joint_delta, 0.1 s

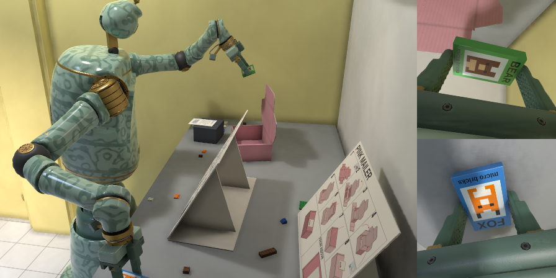R joints 123 134 -111 93 103 -94 22, 142 -697 824, 10 -7 -99, 52 86 -1, 54. L joints 94 27 -52 95 99 -127 84, 630 150 1125, 61 -6 -79, 19 98 7, 84. Torso joints 264. Base. Camera 229 -1429 1495, 13 91 -39, 99 -15 -1

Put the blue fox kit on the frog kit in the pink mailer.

R450490565537580439566497 L496499501499495503497498 T502 B500500500
